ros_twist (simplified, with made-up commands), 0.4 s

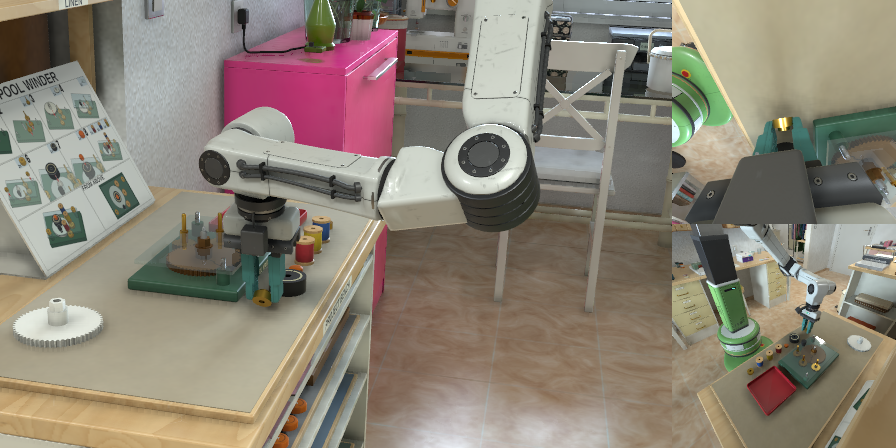R 621 109 44, 0 -15 -99, 100 -1 0, 25. Base. Camera 281 1294 554, 19 -93 -32, -98 -21 3

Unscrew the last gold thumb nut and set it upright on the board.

twist: {linear: {x: -0.003, y: 0.019, z: -0.001}, angular: {x: 0.71, y: 0.01, z: 0.00}}
gripper: {position: 0.000}
cmd_vel: {linear: {x: 0.000, y: 0.000}, angular: {z: 0.000}}
